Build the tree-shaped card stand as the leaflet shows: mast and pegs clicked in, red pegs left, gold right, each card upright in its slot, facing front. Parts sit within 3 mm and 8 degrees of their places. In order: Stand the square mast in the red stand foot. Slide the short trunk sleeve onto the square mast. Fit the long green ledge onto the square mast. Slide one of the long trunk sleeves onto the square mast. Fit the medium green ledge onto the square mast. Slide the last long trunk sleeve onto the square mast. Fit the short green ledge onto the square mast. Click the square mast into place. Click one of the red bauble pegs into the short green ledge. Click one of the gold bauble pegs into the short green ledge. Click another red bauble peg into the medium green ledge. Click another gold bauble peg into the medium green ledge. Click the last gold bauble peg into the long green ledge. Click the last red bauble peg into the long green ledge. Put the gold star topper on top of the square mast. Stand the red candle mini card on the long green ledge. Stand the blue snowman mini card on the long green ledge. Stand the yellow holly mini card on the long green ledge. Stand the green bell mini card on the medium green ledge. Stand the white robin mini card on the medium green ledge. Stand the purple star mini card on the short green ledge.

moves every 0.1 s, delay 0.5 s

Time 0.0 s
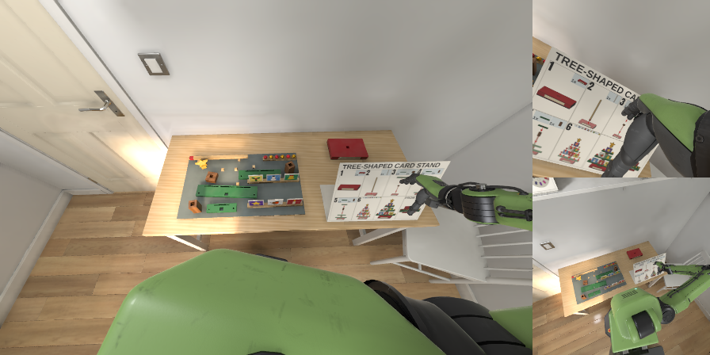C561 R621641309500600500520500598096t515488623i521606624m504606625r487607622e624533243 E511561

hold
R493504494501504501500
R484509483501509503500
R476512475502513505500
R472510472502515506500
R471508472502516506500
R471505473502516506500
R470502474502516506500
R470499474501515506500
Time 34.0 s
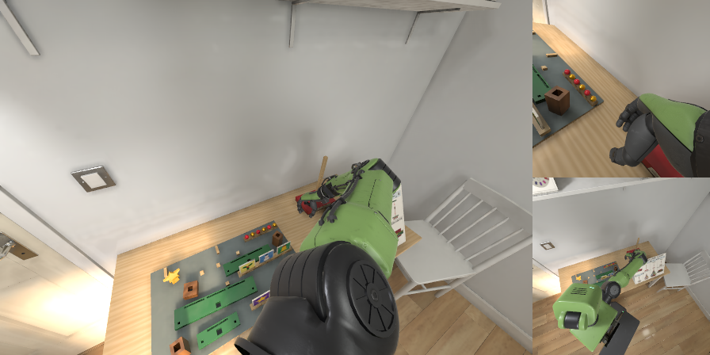C539 R548670390497598482427510568038t515520624i523573626m506573625r490540566e565571332 E440539

hold
hold
hold
hold
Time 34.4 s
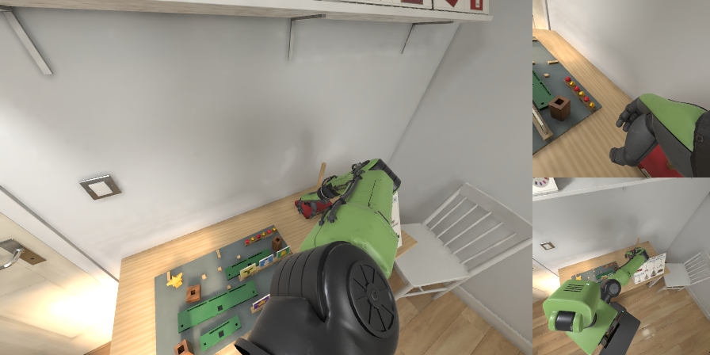C539 R548671389497598482427510568038t515520624i523573626m506573625r490540566e565571332 E440539

B500500503
B500500510
R500500500 B500500519
B500500529
R498500500 B500500538
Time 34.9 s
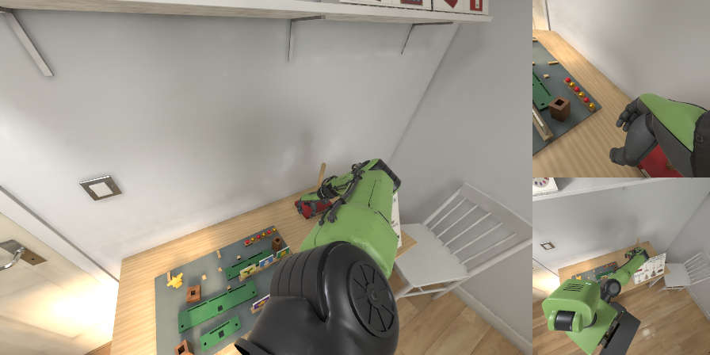C539 R548671389497598482427510568038t515520624i523573626m506573625r490540566e565571332 E440539

B500500547
B500500554
R499499500 B500500561
B500500566
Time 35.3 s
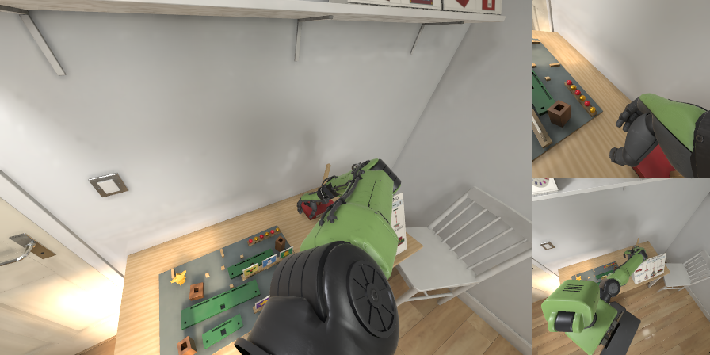C539 R548671389497598482427510568038t515520624i523573626m506573625r490540566e565571332 E440539

B500500571
R499500500 B500500575
B500500579
B500500581
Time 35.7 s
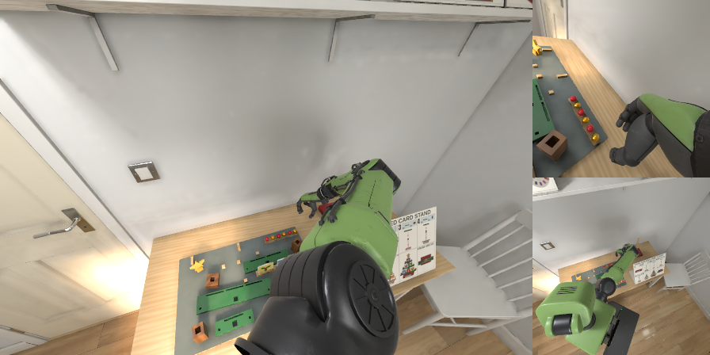C539 R547671389497598482427510568038t515520624i523573626m506573625r490540566e565571332 E440539

B500500582
B500500582
B500500582
B500500579
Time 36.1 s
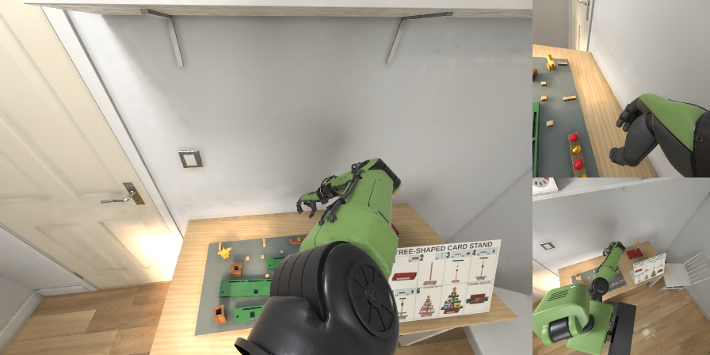C539 R547671389497598482427510568038t515520624i523573626m506573625r490540566e565571332 E440539

B500500575
B500500571
B500500566
B500500560
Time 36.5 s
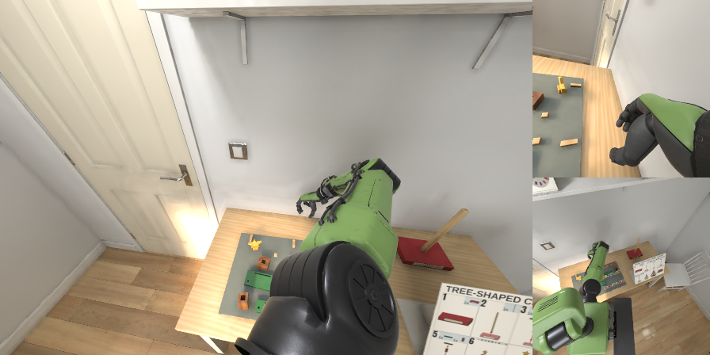C539 R547671389497598482427510568038t515520624i523573626m506573625r490540566e565571332 E440539

B500500553
R501500499 B500500544
B500500537
B500500528
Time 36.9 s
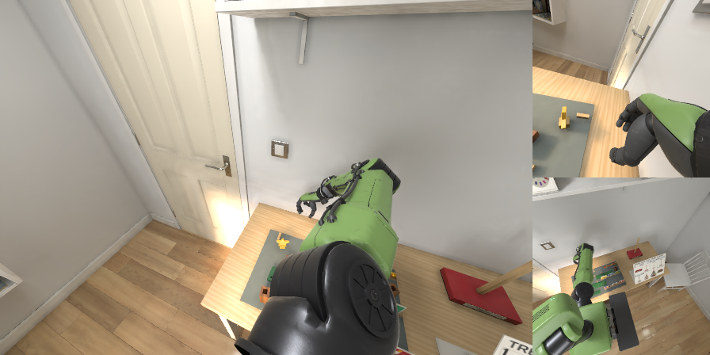C539 R547671389497598482427510568038t515520624i523573626m506573625r490540566e565571332 E440539

R501500500 B500500519
B500500509
R502500500
hold
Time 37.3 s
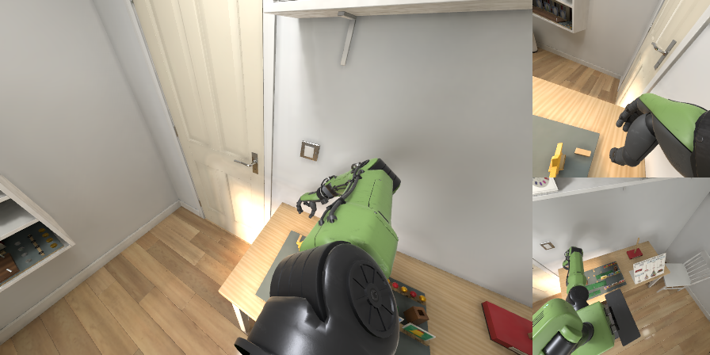C539 R548671389497598482427510568038t515520624i523573626m506573625r490540566e565571332 E440539

hold
hold
R500500497t500499500i500501500m500501500
R503504485496498503500t500491500i500510500m500510500
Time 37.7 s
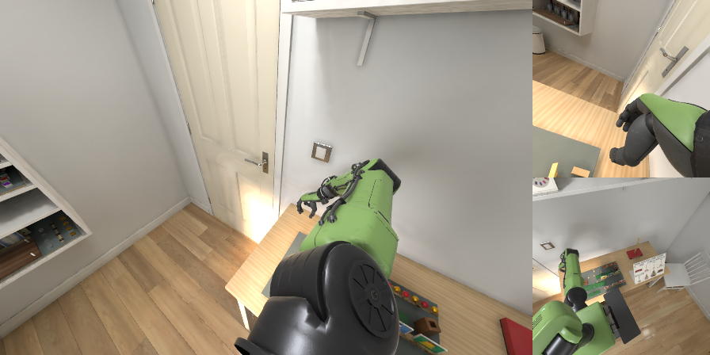C539 R548671389497598482427510568038t515520624i523573626m506573625r490540566e566571332 E440539

R507508470492497505500t500487501i500513500m500513500
R511510461490496507500
R511508456489496509500t500494500
R510506454489496509500
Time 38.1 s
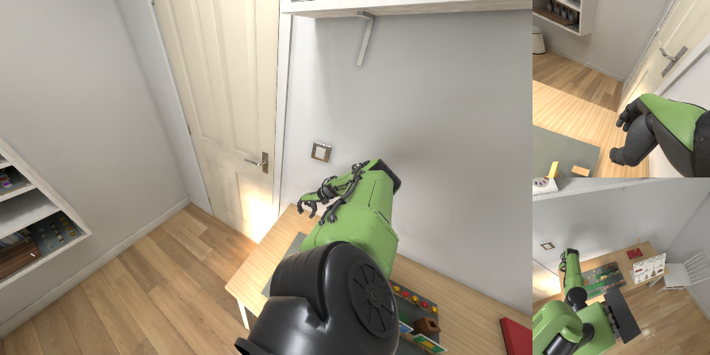C539 R548671389497598482427510568038t515520624i523573626m506573625r490540566e566571332 E440539

R509503453489496510500
R509501453489496510500
R509498454489497510500
R509496456490497511500
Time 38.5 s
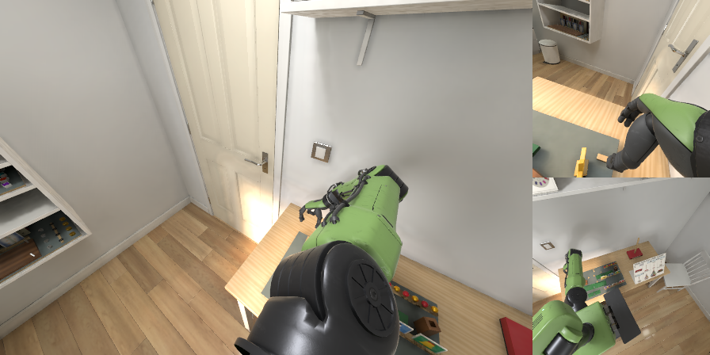C539 R551674373488594469423511562063t515508625i523586626m506586625r490540566e570574327 E440539

R507495462492498510500
R504496478495499506500
hold
R499499499
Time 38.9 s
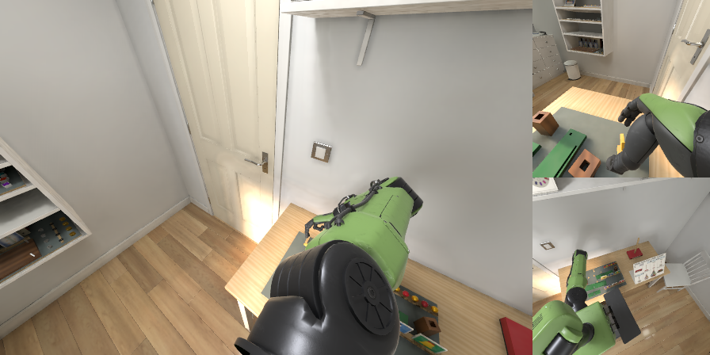C539 R555675353477585453418509556064t515507624i523586626m506586625r490540566e576578321 E440539

hold
R500502500500501499500
R501514499503506498500
R500528499507511496500
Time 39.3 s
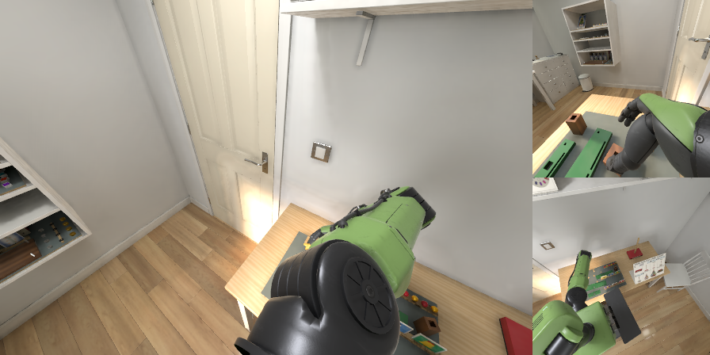C539 R557673342470579446416505554064t515507624i523586626m506586625r490540566e579580317 E440539

R499536498509512495500
R498538496510511494500
R497535495510508493500
R496530496510504493500
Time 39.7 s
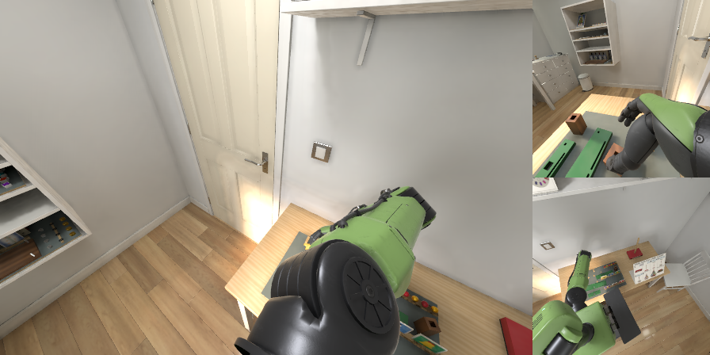C539 R557676342469580449418505557064t515507624i523586626m506586625r490540566e580581315 E440539

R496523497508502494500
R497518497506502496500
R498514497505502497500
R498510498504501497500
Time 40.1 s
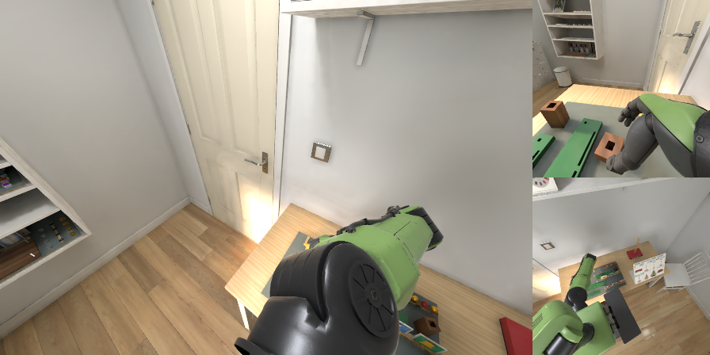C539 R556692341469588465428503570064t515507624i523586626m506586625r490540566e582589307 E440539

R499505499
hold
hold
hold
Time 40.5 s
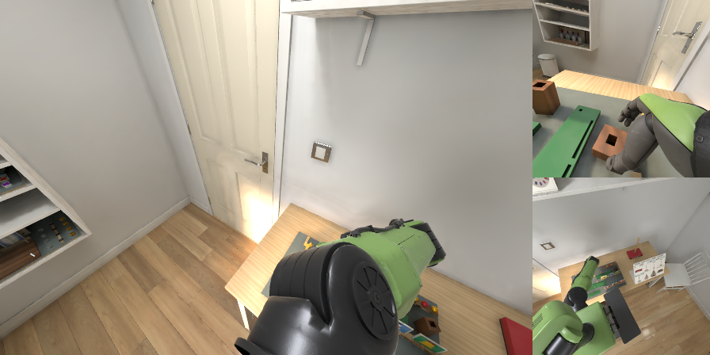C539 R555700340474593475431500572064t515507624i523586626m506586625r490540566e582594302 E440539

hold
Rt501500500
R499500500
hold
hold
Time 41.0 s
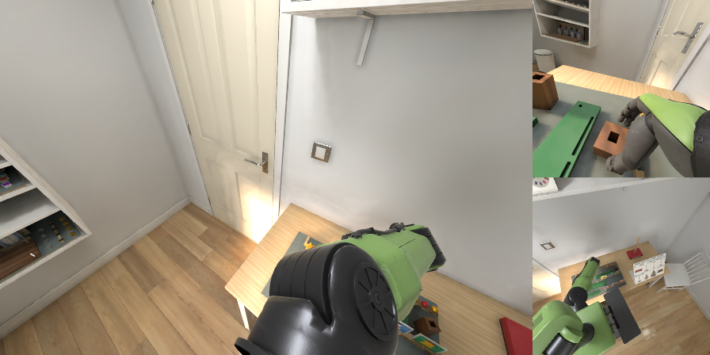C539 R555702340476594477431500572064t515507624i523586626m506586625r490540566e582594301 E440539

R499500500
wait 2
R501491502498498501500
R502481504495496502500
R504472505492494503500
R505466505489493504500
R506462504488492506500
R507461501488491507500
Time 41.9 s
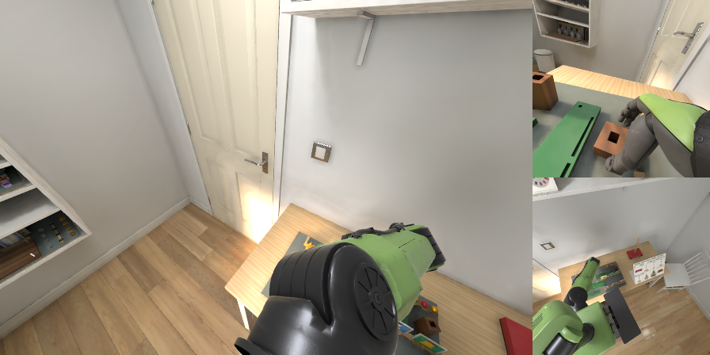C539 R555700341476594475430501571065t515507624i523586626m506586625r490540566e582593302 E440539

R511464496490491508500
R512468493492492508500
R508481495495496505500
R503493497
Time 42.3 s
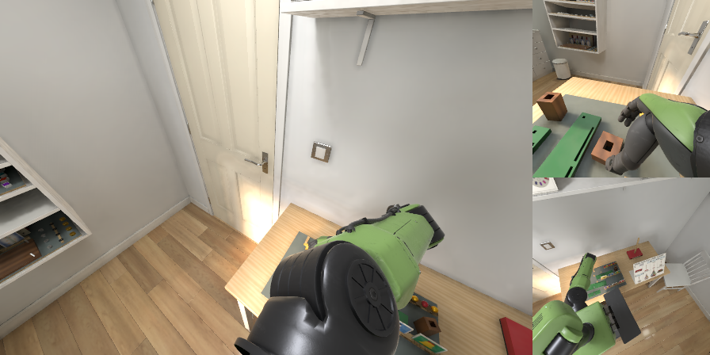C539 R557686342474588460423506563064t515507624i523586626m506586625r490540566e581584311 E440539

hold
hold
hold
hold
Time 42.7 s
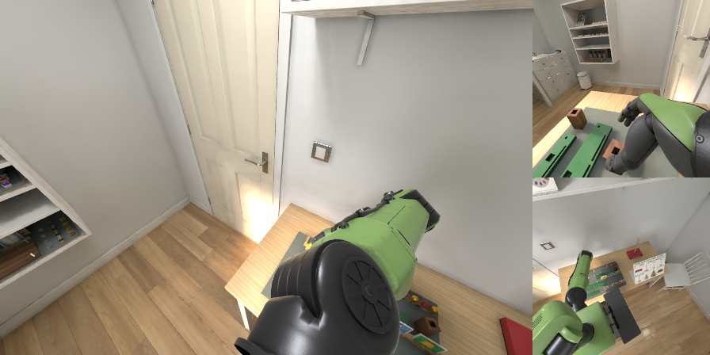C539 R561674340471579447416505554064t515507624i523586626m506586625r490540566e580580315 E440539

B500500503
B500500510
B500500514
B500500510
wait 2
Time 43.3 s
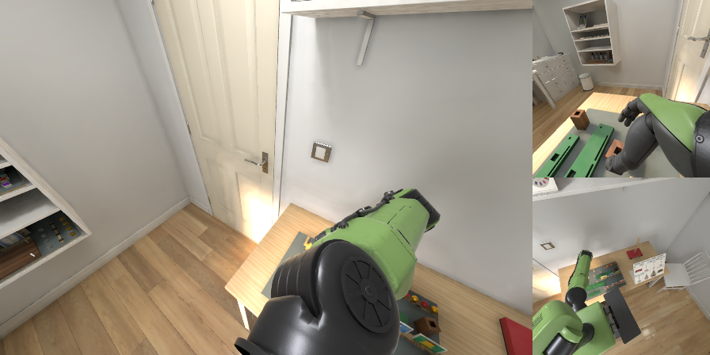C539 R561673340470579446416505554064t515507624i523586626m506586625r490540566e580580315 E440539

hold
R502515500504506498500
R502530500507511497500
R501537497509512495500
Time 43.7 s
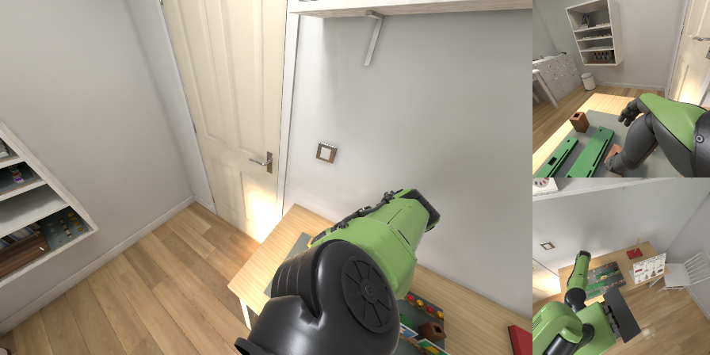C539 R561673340470579446416505554064t515507624i523586626m506586625r490540566e580580315 E440539

R500538496510511494500
R498534496510508493500
R496529496510504493500
R496523496508502494500
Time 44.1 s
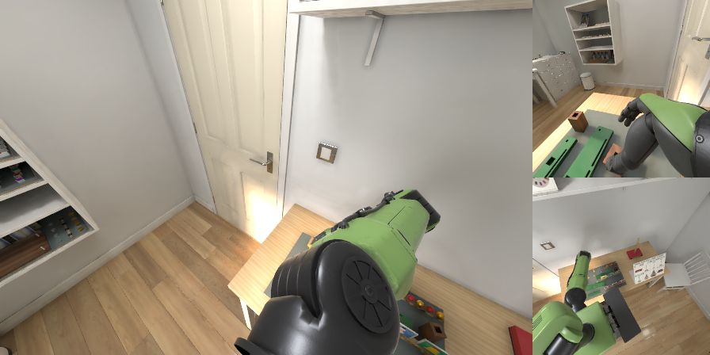C539 R562678340469581451419505559064t515507624i523586626m506586625r490540566e582584311 E440539

R497517497506502496500
R498513498505502497500
R498510498504501497500
R498505499
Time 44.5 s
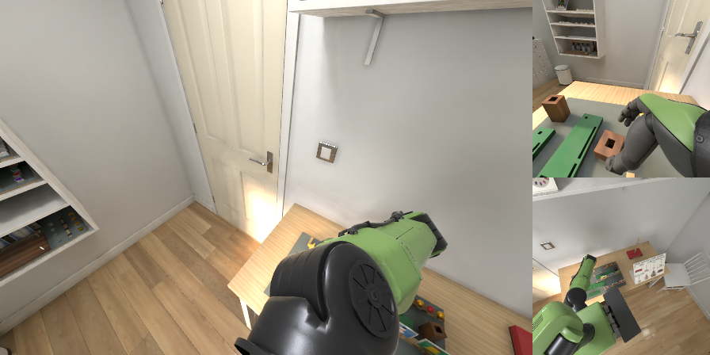C539 R561693339470589467428502570064t515507624i523586626m506586625r490540566e583591304 E440539

hold
hold
hold
Rt500506500i500496500m500495500
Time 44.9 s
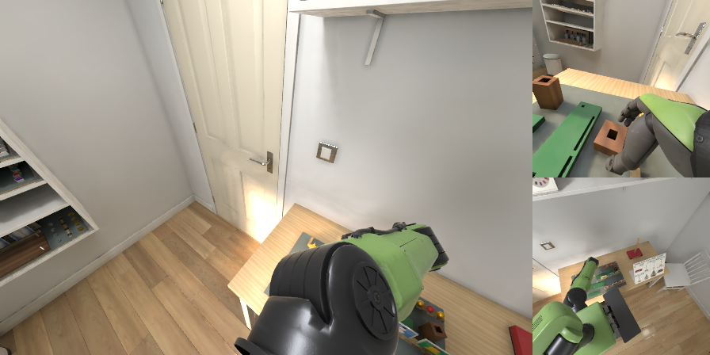C539 R560701338475594475430500572064t515507624i523586626m506586625r490540566e582595300 E440539

hold
Ri500496500m500495500
Rt499505500i500495500m500495500
Rm500495500
Rt500504500i500495500m500495500
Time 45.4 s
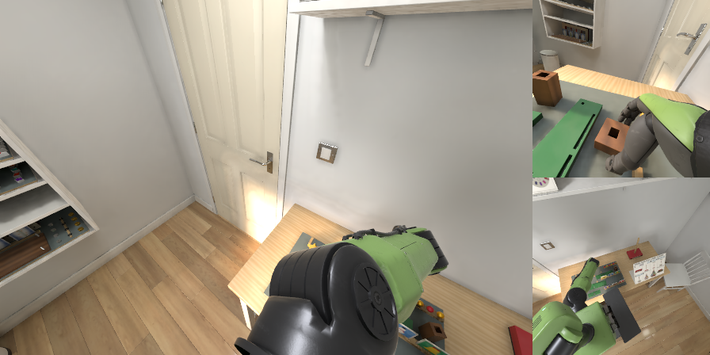C539 R560702338476594476430500572064t515507624i523586626m506586625r490540566e582595300 E440539

Rt500504500i500495500m500495500
Rt500499500i500495500m501500500
Rt500503500i500498500m500498500
Rt501512498i500496499m500495498r500500498
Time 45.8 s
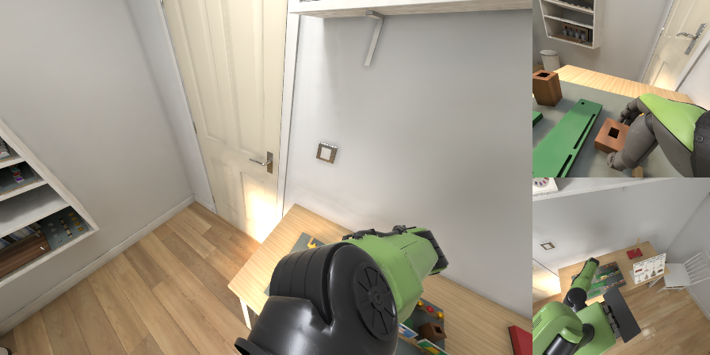C539 R560702338476594476430500572051t515514624i523580626m506579625r490540566e583595300 E440539

Rt501520497i499493499m499491498r500500497
Rt502522496i499491498m500491497
Rt501521496i499489498m500489497r500500497
Rr500500497
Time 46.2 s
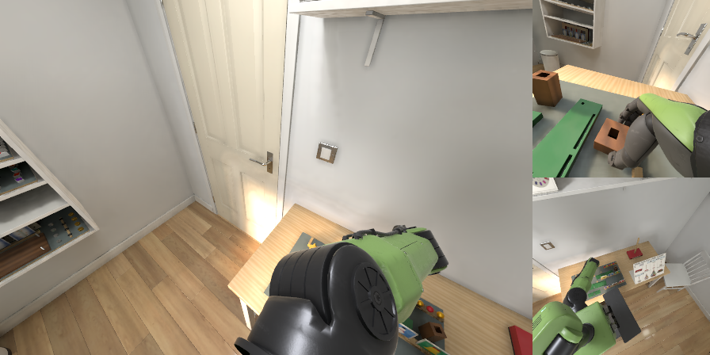C539 R560702338476594476430500572048t515514624i524576626m507577626r490540566e583595300 E440539

hold
Rr500500497
hold
R500497500499500500500r500501497
R500491501497499501500
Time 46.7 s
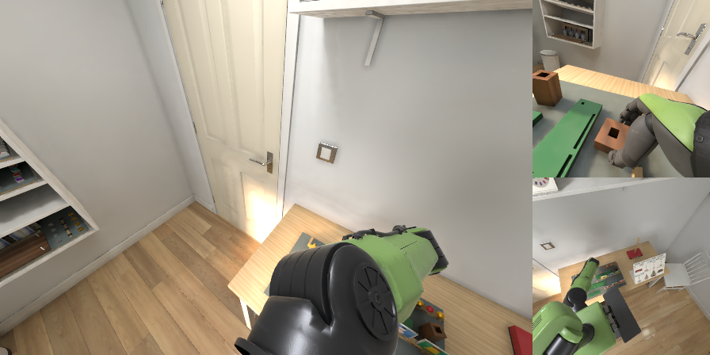C539 R560702338476594476430500572045t515516624i524576625m506576625r490540562e582595300 E440539

R500484502495497502500
R500477503493495503500r500501499
R497469507491493504500
R490463514489493506500
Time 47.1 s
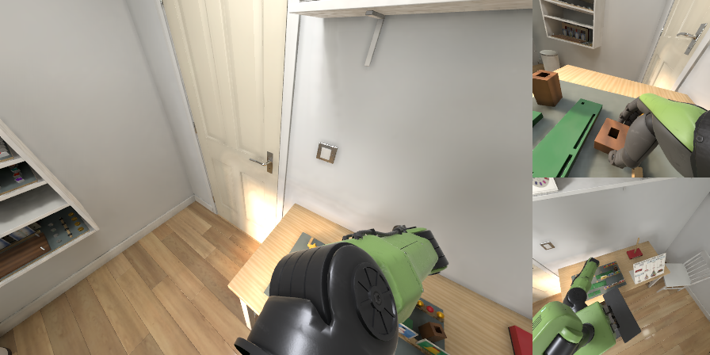C539 R560701338476594476430500572045t515516624i524576625m507576625r490540558e583595300 E440539

R481464523490494505500t502521496r499501499
R471471531492496502500
R464477534
R461480535498500500500
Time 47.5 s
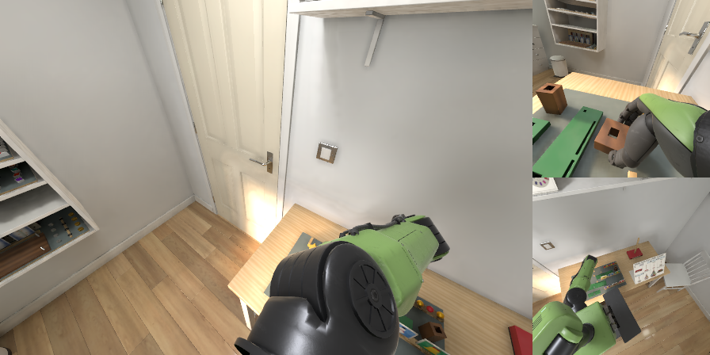C539 R559692339474590465425504567045t515516624i524576625m507576625r490542557e583587307 E440539

R460482534499501499500
R459482533500501498500
R459482532501502498500
R458480531501502499500
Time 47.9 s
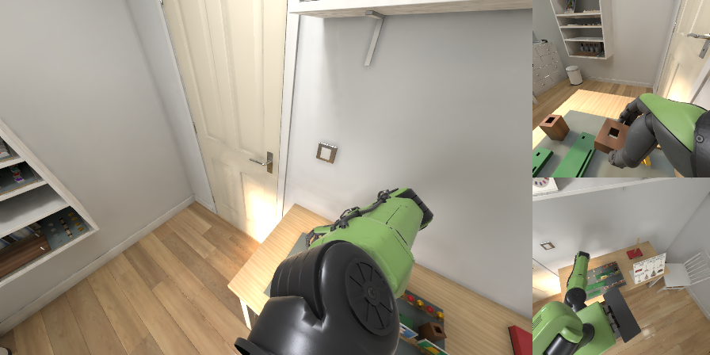C539 R548679351473584453421509561045t515516624i524576625m507576625r489543556e576579319 E440539

R459479529501502499500
R458477527502503499500
R458477525502503499500
R457475523502502499500
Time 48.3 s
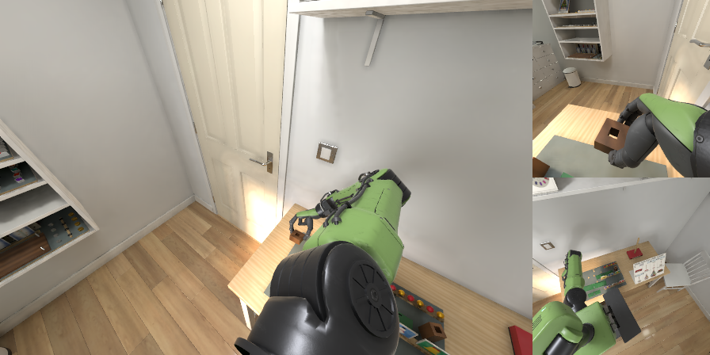C539 R531671366474584453422511562045t515516624i524576625m507576625r489543556e568573330 E440539

R457474522502502500500
R456473521502503500500
R457471519502504500500
R457470516503503500500
